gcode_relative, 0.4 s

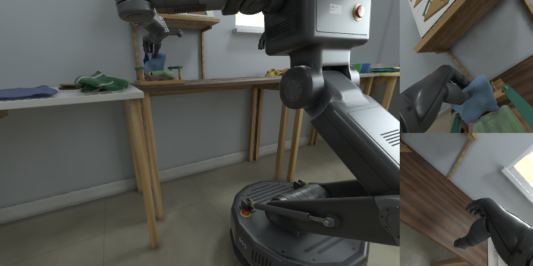R 461 -209 953, 21 2 -98, 97 9 21, 83, tips 15 -2 125, 21 96 125, 4 96 125, -13 96 122, -27 93 108. L 620 400 930, 63 0 -78, -78 0 -63, 0, tips 16 -37 125, 23 -52 126, 5 -51 126, -13 -48 122, -28 -49 110. Base. Camera -452 625 848, 87 -38 -32, -41 -91 -3

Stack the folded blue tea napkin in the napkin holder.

T2 G91 G1 X-21.5 Y0.0 Z-7.9
